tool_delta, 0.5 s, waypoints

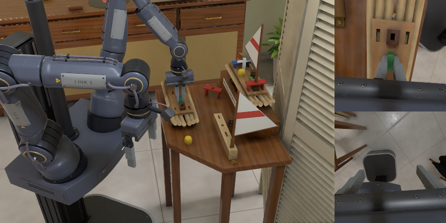R -94 686 769, 0 100 0, -42 0 -91, 110. L 19 905 1316, 1 99 -10, -99 0 -15, 11. Base. Camera 990, -2 59 80, 100 4 0

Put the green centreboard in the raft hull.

R500500500 L500500501500500500510 B500500500
